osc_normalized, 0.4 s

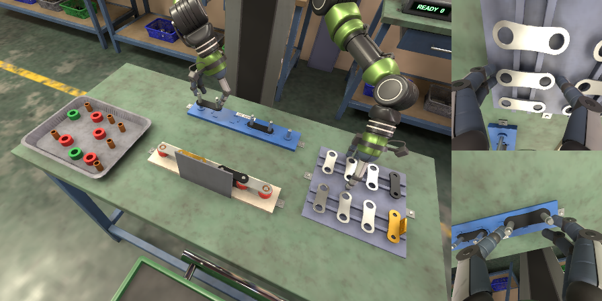R 295 -102 949, -3 -6 -100, -38 -92 7, 63, tips 0 -40 145, 12 46 147, -12 32 146. L 428 344 861, -2 0 -100, 97 -23 -2, 98, tips 0 58 146, 12 -57 146, -12 -57 147. Base. Camera 884 43 1439, -62 -9 -78, -18 98 2

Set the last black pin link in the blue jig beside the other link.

[-0.090, 0.205, -0.241, 0.012, 0.016, 0.008, 0.24, 0.000, 0.000, 0.000, 0.000, 0.000, 0.000, 0.000, 0.000, 0.000, 0.000, 0.000, 0.000, 0.000, 0.000, 0.000, -0.55, 0.000, 0.000, 0.000, 0.000, 0.000, 0.000, 0.000, 0.000, 0.000, 0.000, 0.000, 0.000]
